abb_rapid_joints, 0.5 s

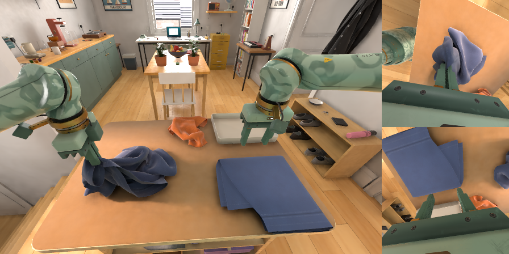R joints 127 43 -114 107 -104 93 -149, 498 -209 211, 8 0 -100, 0 100 0, 55. L joints 90 53 -68 114 138 -132 26, 458 246 197, 1 -1 -100, 99 13 1, 3. Torso joints 279. Base. Head -3 38. Camera 177 -4 525, 78 -3 -62, -4 -100 0
T_ROB_R: MoveAbsJ [127.2,43.3,-114.1,106.8,-104.0,92.8,-149.2], vmax, fine, tool0;
T_ROB_R: g_MoveTo 55.2;
T_ROB_L: MoveAbsJ [89.5,52.7,-67.8,114.1,137.6,-131.9,25.7], vmax, fine, tool0;
T_ROB_L: g_MoveTo 3.4;
Set_torso [278.6];
Set_base [0.0,0.0,0.0];
Set_head [-2.5,38.5];

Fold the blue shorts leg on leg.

T_ROB_L: MoveAbsJ [97.9,57.6,-69.4,113.1,148.4,-137.5,23.2], vmax, fine, tool0;
T_ROB_L: g_MoveTo 0.0;
Set_base [0.2,0.0,0.0];
